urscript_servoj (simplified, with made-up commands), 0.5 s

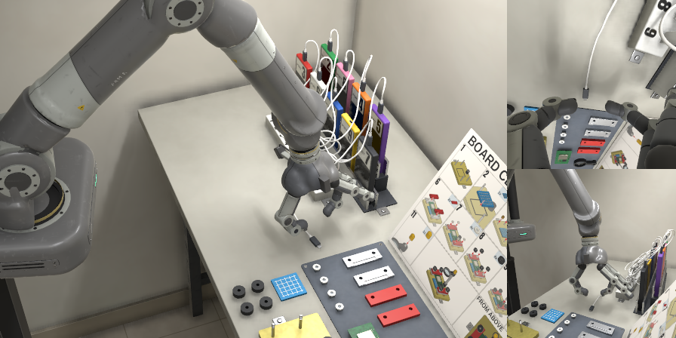R joints -10 41 8 109 -36 29 5, 599 127 53, 16 -7 -98, 87 48 11, 44, tips 0 -35 158, 30 125 157, 0 32 160, -30 125 157. Torso joints 843. Base. Camera 361 -1024 1251, 7 74 -67, 100 -9 1
servoj([-0.1750, 0.7193, 0.1387, 1.8994, -0.6279, 0.5047, 0.0937])
rq_move(182)
set_thumb([0.000, -0.035, 0.158])
set_index([0.030, 0.125, 0.157])
set_middle([0.000, 0.032, 0.160])
set_ring([-0.030, 0.125, 0.157])
set_torso([0.843])
set_base([0.000, 0.000, 0.0000])

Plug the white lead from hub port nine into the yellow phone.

servoj([-0.2469, 0.7938, 0.0737, 1.9040, -0.6242, 0.4217, 0.2165])
rq_move(221)
set_thumb([0.000, -0.021, 0.158])
set_middle([0.000, 0.020, 0.160])
set_base([0.000, 0.000, 0.0001])
